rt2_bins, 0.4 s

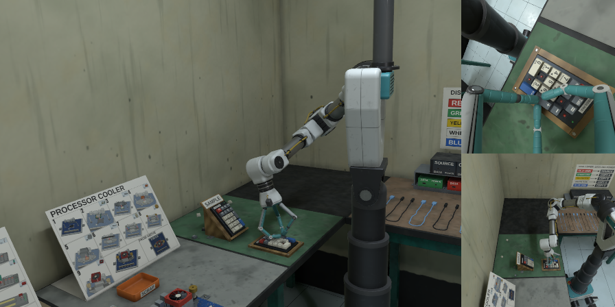R 313 -137 12, -34 6 -94, 92 -17 -34, 9, tips 0 -4 167, 14 6 167, -13 6 168. Base. Camera -156 1266 724, 42 -88 -24, -91 -42 -6

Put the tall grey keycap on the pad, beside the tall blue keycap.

0 128 128 128 128 128 128 221 128 117 129 131 130 128 124 131 129 128 128 128
